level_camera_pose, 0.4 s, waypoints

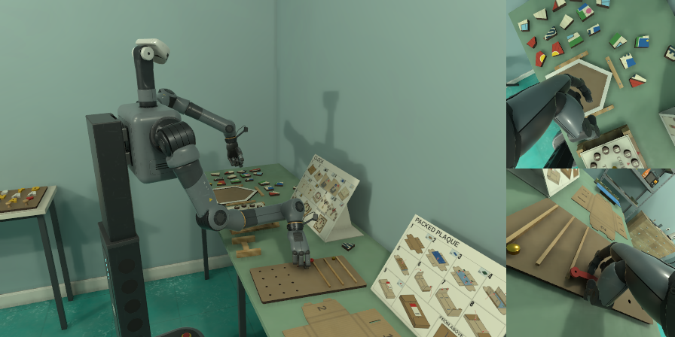R 172 819 1260, 1 100 0, 8 0 -100, 0, tips 17 33 107, 25 57 109, 6 44 68, -13 41 60. L -73 639 1951, 41 71 -58, 27 -70 -66, 14, tips 17 -25 107, 26 -68 109, 6 -44 74, -13 -40 67. Base. Camera 830, -1 32 95, 100 2 0
R543705565501600500508500400000t500500500i500500500m500500500r500500500 L482660738541571442527430434014t500500500i500500500m500500500r500500500 B500500500

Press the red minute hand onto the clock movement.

R539705563501600500508500400000t501505499i500495498m500500497r500500498 Li500501500
